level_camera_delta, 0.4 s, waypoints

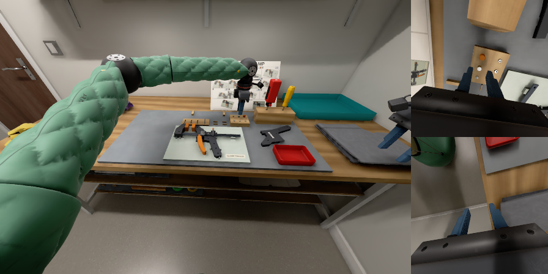R 536 279 278, 0 100 0, 6 0 100, 43. L 186 358 671, 0 100 0, -6 0 -100, 31. Base. Head 3 38. Camera 434, 0 63 78, 100 0 0

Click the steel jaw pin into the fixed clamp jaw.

R500500500 L499525500 B500500500
